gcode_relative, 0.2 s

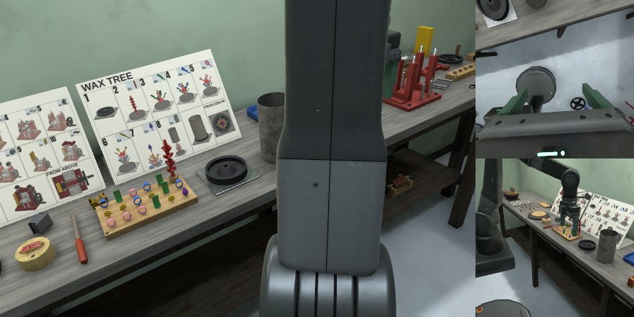R 399 -295 279, 0 0 -100, 0 -100 0, 110. Base. Camera -129 128 584, 80 -24 -54, -35 -93 -10

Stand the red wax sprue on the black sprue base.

M100 (base) 41.5 -40.1 1.7
